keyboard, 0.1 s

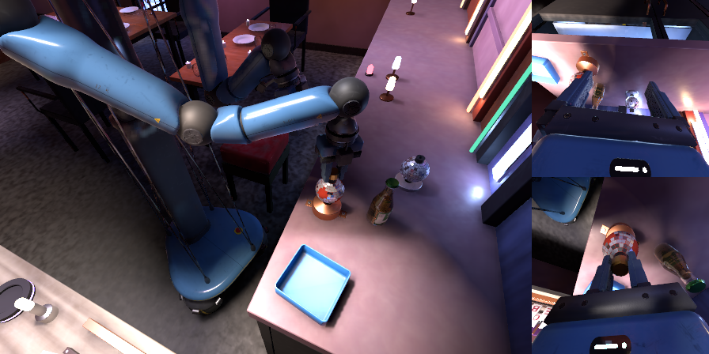R 146 506 455, 0 100 0, 98 0 19, 29. L 86 472 638, 34 91 -23, 56 0 83, 94. Base. Camera 659, -4 74 67, 100 5 0

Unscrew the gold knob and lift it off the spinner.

R> q12 x29
